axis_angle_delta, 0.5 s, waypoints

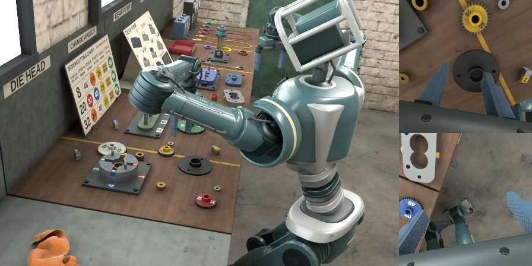R 430 -417 180, 0 0 -100, -36 -93 0, 110. L 351 192 119, 1 2 -100, -19 -98 -2, 46. Base. Camera -447 1123 760, 54 -70 -47, -75 -65 9

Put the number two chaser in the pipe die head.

right position: 0.0 0.0 0.0
left position: -3.7 -11.4 -2.3; rotation: -0.97 0.24 -0.05 0.4
base: 0.0 0.0 0.0
